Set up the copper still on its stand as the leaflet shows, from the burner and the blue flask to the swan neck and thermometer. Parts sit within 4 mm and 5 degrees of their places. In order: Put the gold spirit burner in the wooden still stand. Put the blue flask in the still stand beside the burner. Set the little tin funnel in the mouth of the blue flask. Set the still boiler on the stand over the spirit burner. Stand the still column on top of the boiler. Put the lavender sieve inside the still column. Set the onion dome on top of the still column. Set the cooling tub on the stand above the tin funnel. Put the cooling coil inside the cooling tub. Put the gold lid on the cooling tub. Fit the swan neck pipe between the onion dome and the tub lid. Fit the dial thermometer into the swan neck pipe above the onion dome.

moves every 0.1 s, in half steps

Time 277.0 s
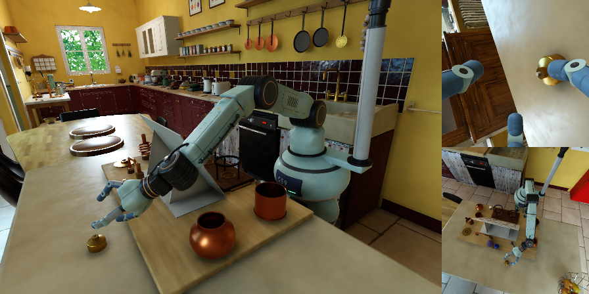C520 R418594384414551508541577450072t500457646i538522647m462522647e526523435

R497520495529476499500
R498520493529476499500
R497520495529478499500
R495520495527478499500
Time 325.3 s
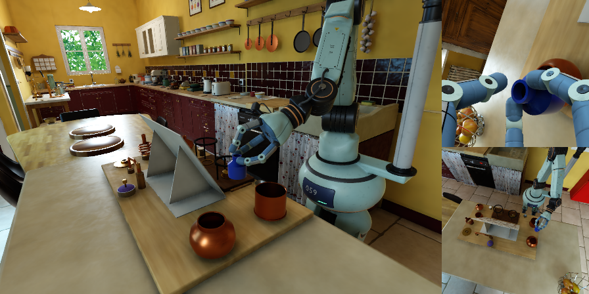C520 R508554387416549478547587516022t500482646i519510646m483508646e595465456

B497491500
B497491500
B497490500
B497490500
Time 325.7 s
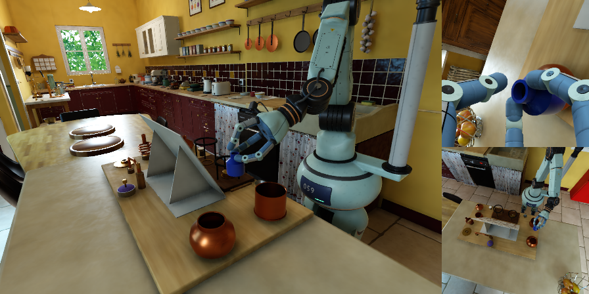C520 R507554391416549478547587516022t500482646i519510646m483508646e594465460

B498491500
B498492500
B498492500
B498493500
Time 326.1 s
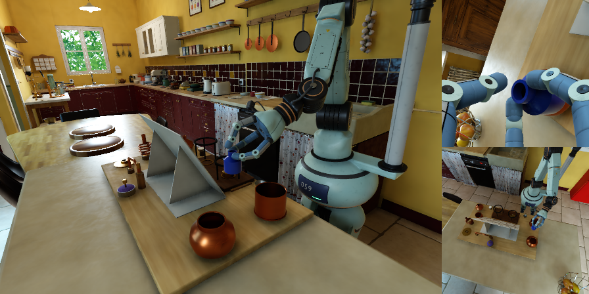C520 R505554395416549478547587516022t500482646i519510646m483508646e593465464

B498495500
B499497500
B499498500
hold
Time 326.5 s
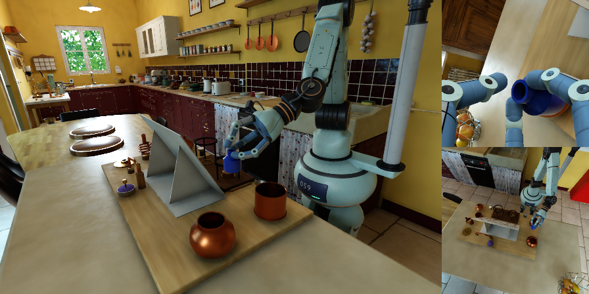C520 R505554396416549478547587516022t500482646i519510646m483508646e592465465

B500499500
B500497500
B499496500
B498494500
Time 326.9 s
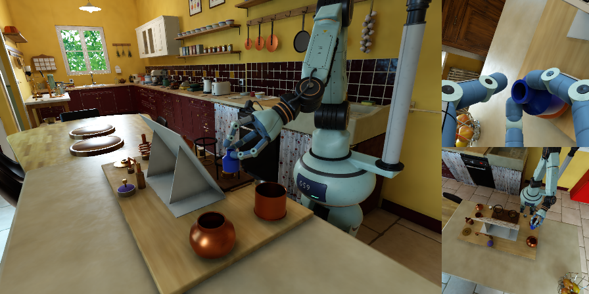C520 R504554397416549478547587516022t500482646i519510646m483508646e592465466

B498493500
B498492500
B497491500
B497491500
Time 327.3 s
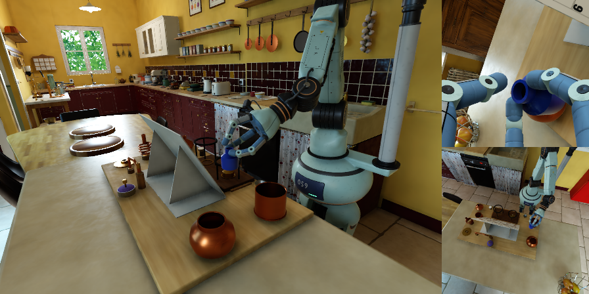C520 R503554401416549478547587516022t500482646i519510646m483508646e591465470

B497490500
B497490500
B497491500
B498491500
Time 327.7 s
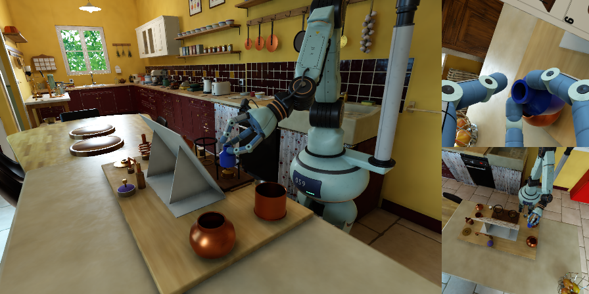C520 R502554405416549478547587516022t500482646i519510646m483508646e589465474

B498492500
B498492500
B498493500
B498495500
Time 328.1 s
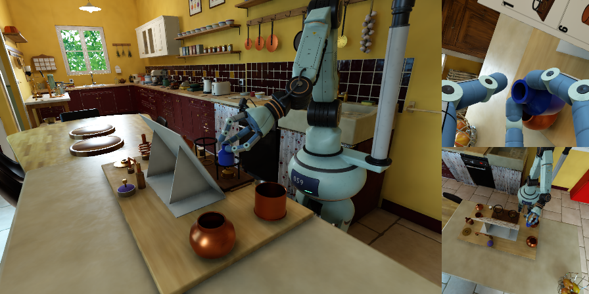C520 R501554408416549478547587516022t500482646i519510646m483508646e588465477

B499497500
hold
B500499500
B499498500
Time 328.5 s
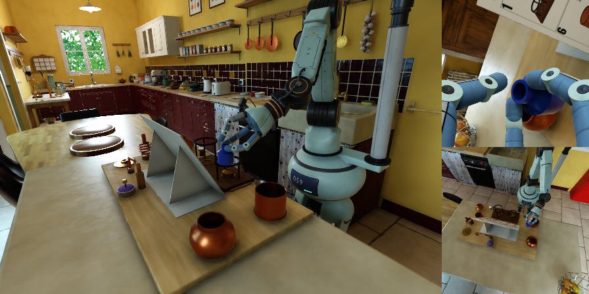C520 R501554409416549478547587516022t500482646i519510646m483508646e588465478

B499497500
B499496500
B499494500
B498493500
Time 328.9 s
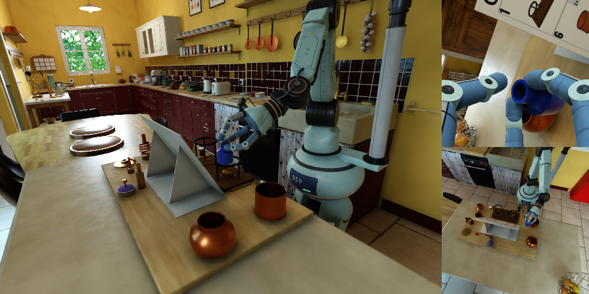C520 R500554411416549478547587516022t500482646i519510646m483508646e587465480

B497492500
B497491500
B497491500
B497490500
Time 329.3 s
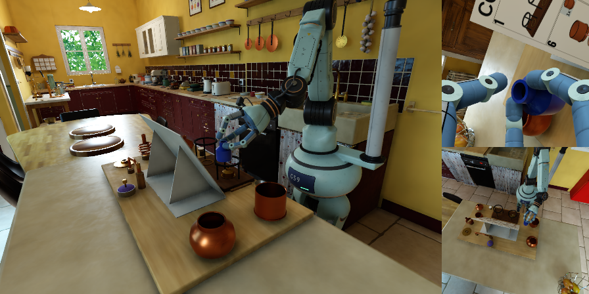C520 R499554415416549478547587516022t500482646i519510646m483508646e586465484

B497490500
B498491500
B498491500
B498491500
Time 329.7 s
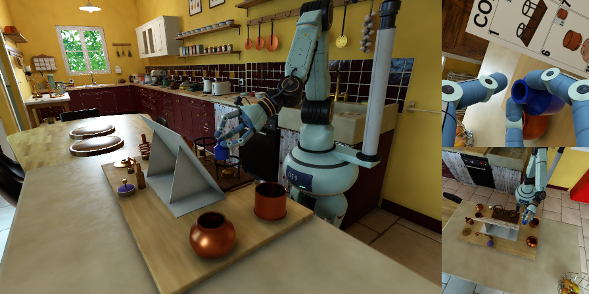C520 R498554419416549478547587516022t500482646i519510646m483508646e585465488

B498492500
B498494500
B498496500
B499497500
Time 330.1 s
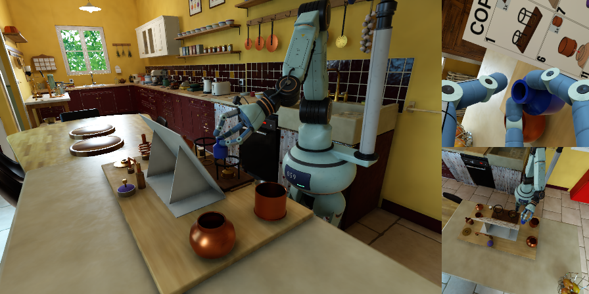C520 R497554421416549478547587516022t500482646i519510646m483508646e584465490

hold
B500499500
B499498500
B499497500
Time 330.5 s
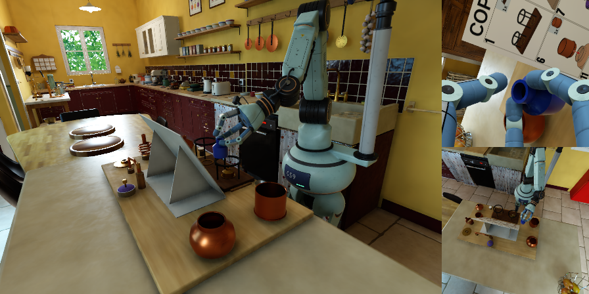C520 R497554422416549478547587516022t500482646i519510646m483508646e584465491

B499496500
B498494500
B498493500
B498492500
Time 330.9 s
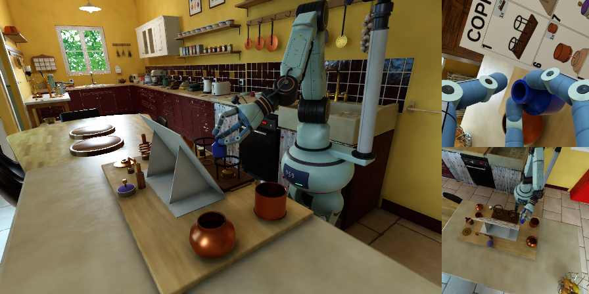C520 R496554425416549478547587516022t500482646i519510646m483508646e583465493

B497491500
B497490500
B497490500
B497490500
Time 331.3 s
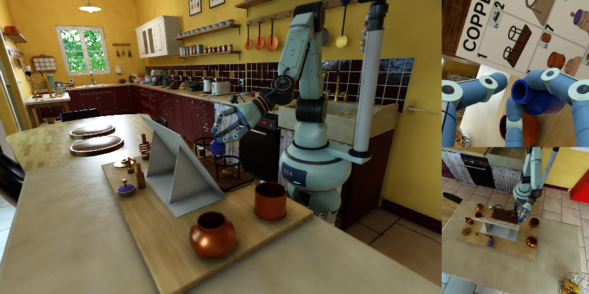C520 R494554429416549478547587516022t500482646i519510646m483508646e582465498

B497491500
B498491500
B498492500
B498493499
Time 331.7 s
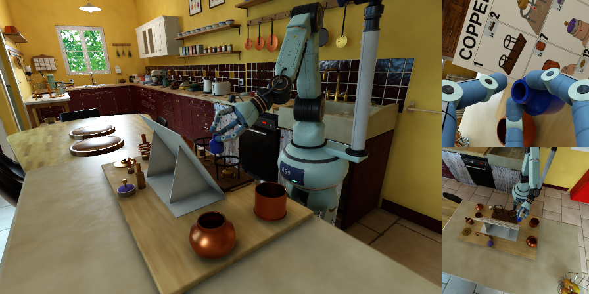C520 R493554433416549478547587516022t500482646i519510646m483508646e581465501

B498494499
B498495500
B499496501
hold
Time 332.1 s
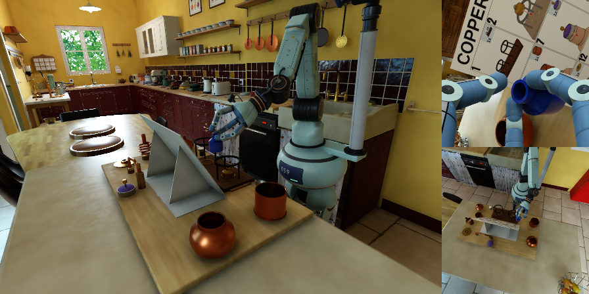C520 R493554435416549478547587516022t500482646i519510646m483508646e580465504

hold
B500499500
B499497500
B498495500
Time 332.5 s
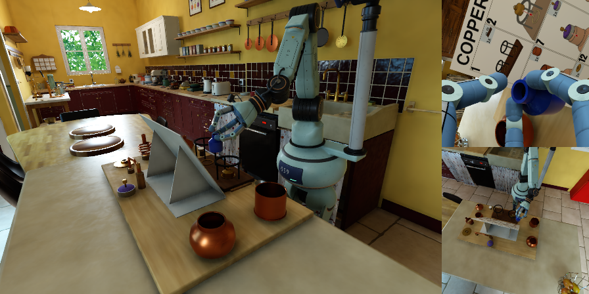C520 R492554435416549478547587516022t500482646i519510646m483508646e580465504

B498494500
B498493500
B498492499
B497491499
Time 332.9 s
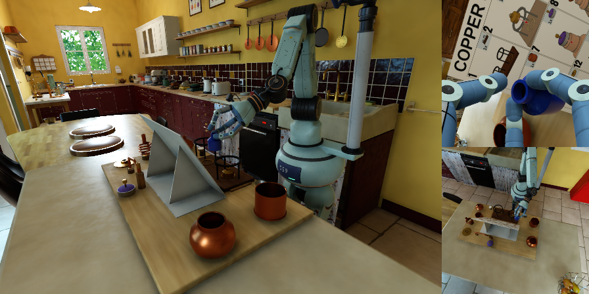C520 R491554438416549478547587516022t500482646i519510646m483508646e579465507

B497490500
B497490501
B497490500
B497491500
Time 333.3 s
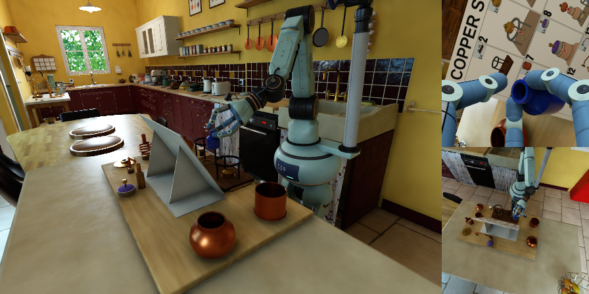C520 R490554443416549478547587516022t500482646i519510646m483508646e577465512

B498491500
B498492500
B498493500
B498494500
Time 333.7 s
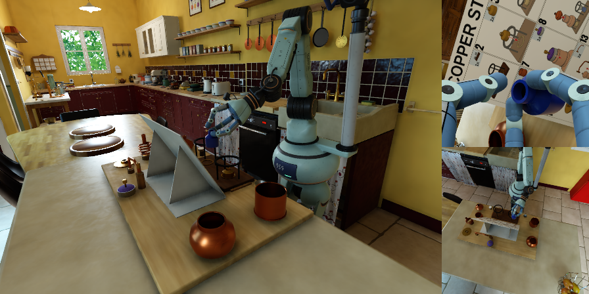C520 R489554446416549478547587516022t500482646i519510646m483508646e576465515

B499495500
B499497500
hold
B500499500
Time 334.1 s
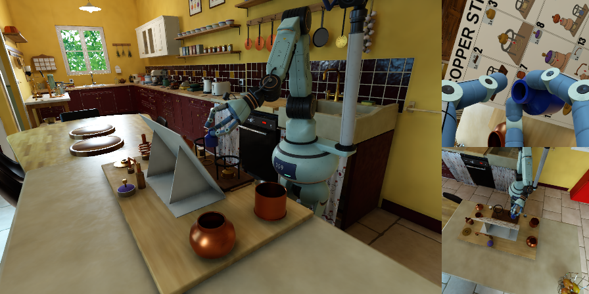C520 R488554447416549478547587516022t500482646i519510646m483508646e576465517

B500498500
B499497500
B498495500
B498494500
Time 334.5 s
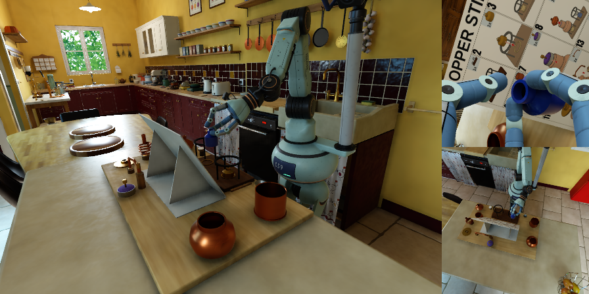C520 R488554449416549478547587516022t500482646i519510646m483508646e575465518

B498492500
B498491500
B497491500
B497491500
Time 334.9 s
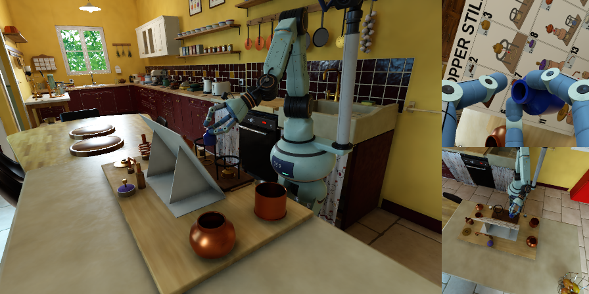C520 R487554453416549478547587516022t500482646i519510646m483508646e574465521

B497491500
B497490500
B497490500
B498491500
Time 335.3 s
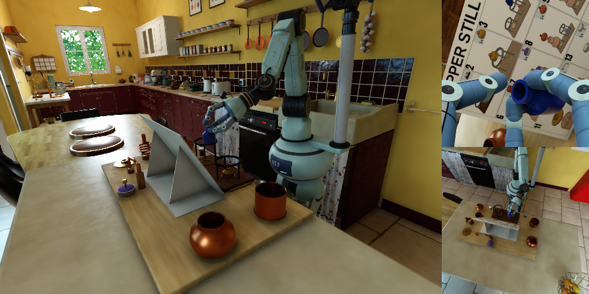C520 R485554457416549478547587516022t500482646i519510646m483508646e573465526

B498492500
B498493500
B498494500
B499495500
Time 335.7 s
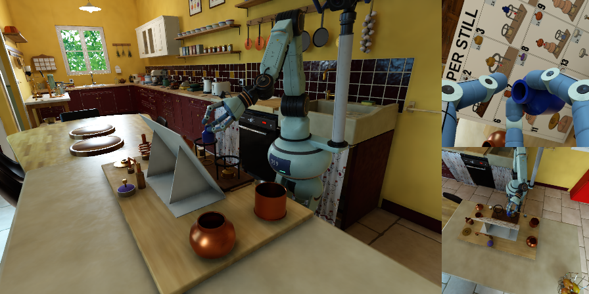C520 R485554460416549478547587516022t500482646i519510646m483508646e572465529

hold
B499499500
hold
B500499500
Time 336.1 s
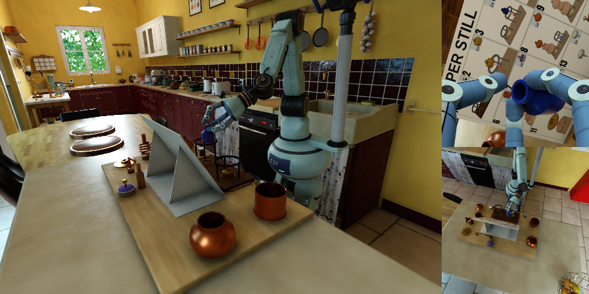C520 R485554460416549478547587516022t500482646i519510646m483508646e572465529

B500498500
B499497500
B499497500
B499496500
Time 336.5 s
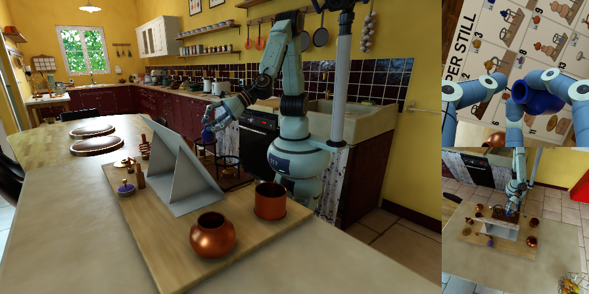C520 R484554461416549478547587516022t500482646i519510646m483508646e571465530

B499495500
B498494500
B498494500
B498493500
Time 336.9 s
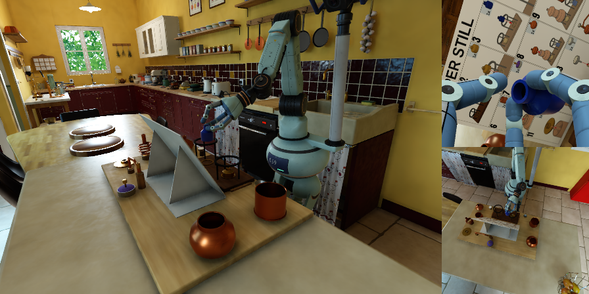C520 R483554464416549478547587516022t500482646i519510646m483508646e571465533

B498492500
B498492500
B497491500
B497490500
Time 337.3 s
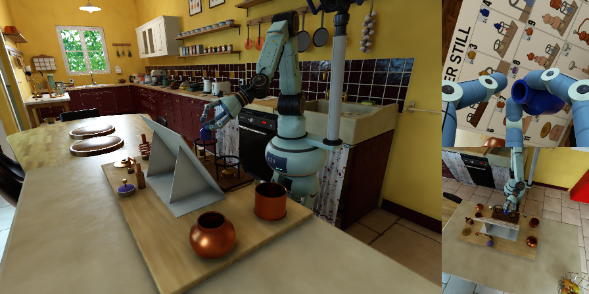C520 R482554467416549478547587516022t500482646i519510646m483508646e570465536

B497489500
B497489500
B497489500
B496488500
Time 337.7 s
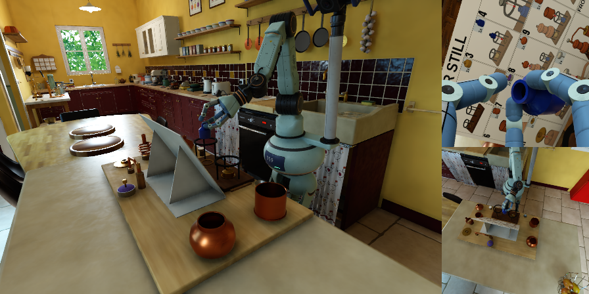C520 R480554472416549478547587516022t500482646i519510646m483508646e568465541

B496487500
B496487500
B496487500
B496486500
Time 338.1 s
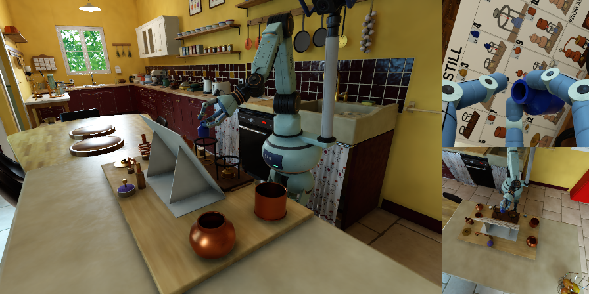C520 R479554478416549478547587516022t500482646i519510646m483508646e566465547

B496485500
B496485500
B495484500
B495484500
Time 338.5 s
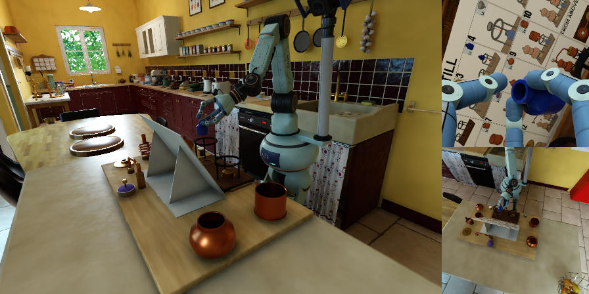C520 R477554485416549478547587516022t500482646i519510646m483508646e564465553

B495484500
B496484500
B496484500
B495483500
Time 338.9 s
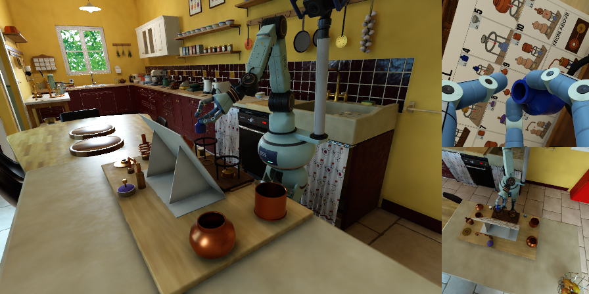C520 R474554492416549478547587516022t500482646i519510646m483508646e562465560

B495483500
B495483500
B495483500
B495483499
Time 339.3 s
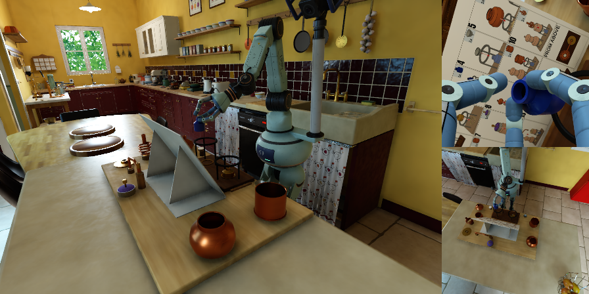C520 R472554499416549478547587516022t500482646i519510646m483508646e560465568

B495483499
B495483500
B495483501
B495483500
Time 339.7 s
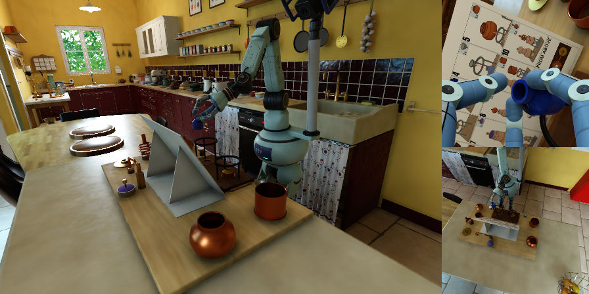C520 R470554507416549478547587516022t500482646i519510646m483508646e557465575

B495483500
B495484500
B496484500
B496484500
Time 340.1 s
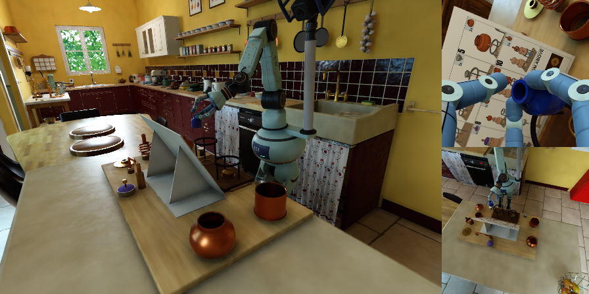C520 R467554514416549478547587516022t500482646i519510646m483508646e555465582

B495484500
B495484500
B496485500
B496485500
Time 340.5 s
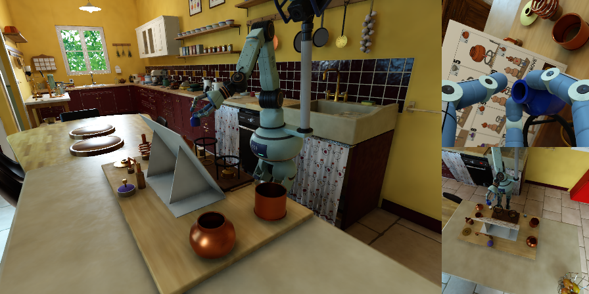C520 R465554520416549478547587516022t500482646i519510646m483508646e553465589

B496485500
B496486500
B496487500
B496487500
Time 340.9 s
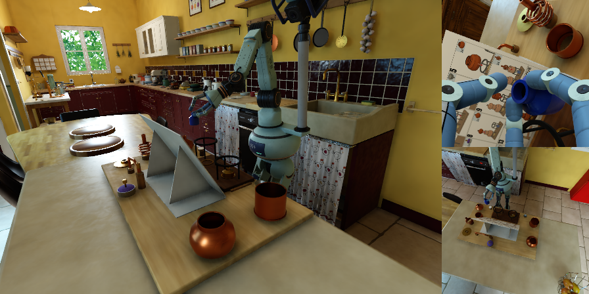C520 R463554526416549478547587516022t500482646i519510646m483508646e551465595

B496487500
B496487500
B497489500
B497489500
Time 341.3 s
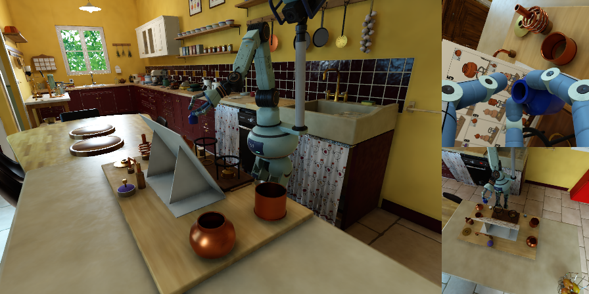C520 R462554532416549478547587516022t500482646i519510646m483508646e549465600

B497490500
B497490500
B497491500
B498492500
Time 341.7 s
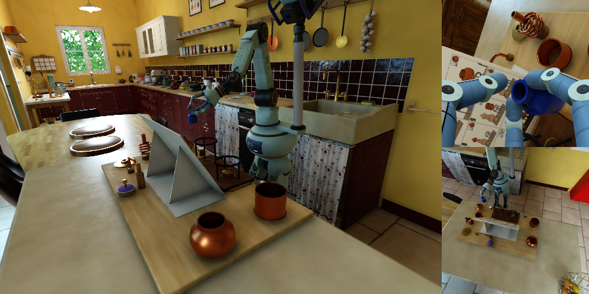C520 R460554536416549478547587516022t500482646i519510646m483508646e548465605

B498493500
B498493500
B498494500
B498495500
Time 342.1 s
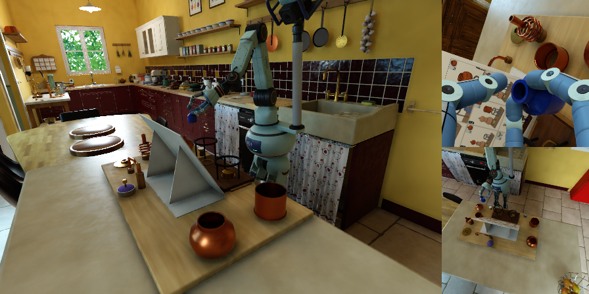C520 R459554539416549478547587516022t500482646i519510646m483508646e547465607

B499495500
B499496500
B499497500
B499498500
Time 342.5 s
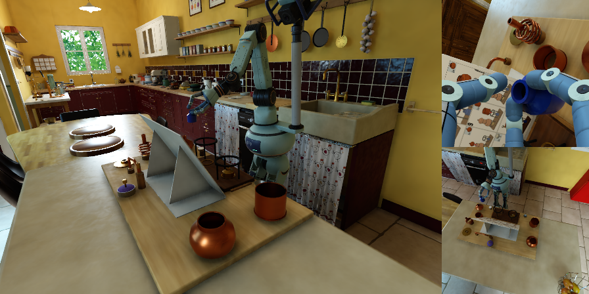C520 R459554540416549478547587516022t500482646i519510646m483508646e546465609

hold
B500499500
hold
hold
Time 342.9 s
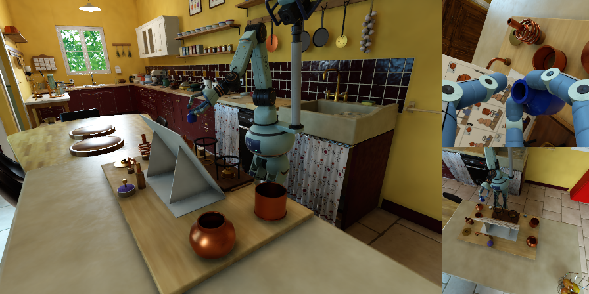C520 R459554540416549478547587516022t500482646i519510646m483508646e546465610

hold
hold
hold
hold
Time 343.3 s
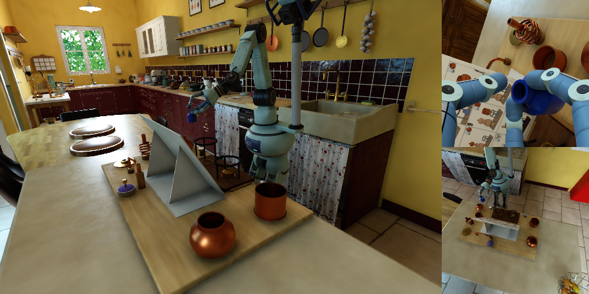C520 R459554540416549478547587516022t500482646i519510646m483508646e546465610

R515504491500496500500
R534512480500494500500
R552524474500490500500
R565534473500486500500
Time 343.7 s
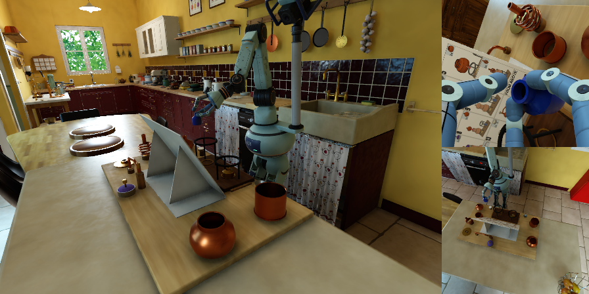C520 R467558536417549474546587519022t500482646i519510646m483508646e547465608

R572546475500484500500
R578558478502484500500
R573564479502484500500
R570568476500482500500
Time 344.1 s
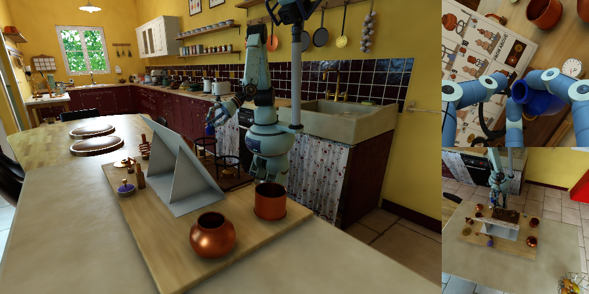C520 R484570531421549464543587525022t500482646i519510646m483508646e547467602

R562568468500482498500
R553564460500484498500
R538544448500486500500
R525522442500488500500
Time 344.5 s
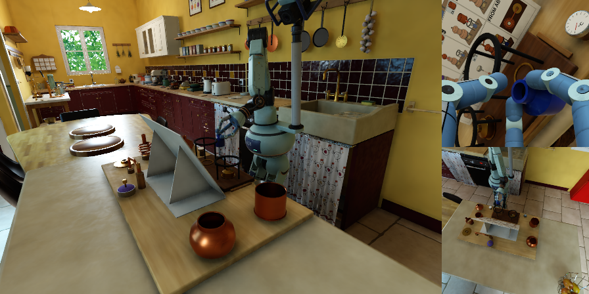C520 R494582520425549456540587529022t500482646i519510646m483508646e547472589

R514508452500490500500
R507502465
R501502482500496498500
hold
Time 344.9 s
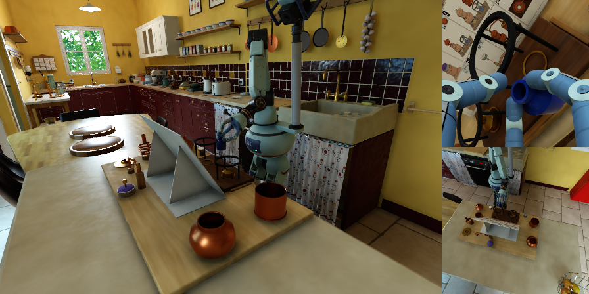C520 R495583514427550453539587531022t500482646i519510646m483508646e547475585

hold
hold
hold
hold
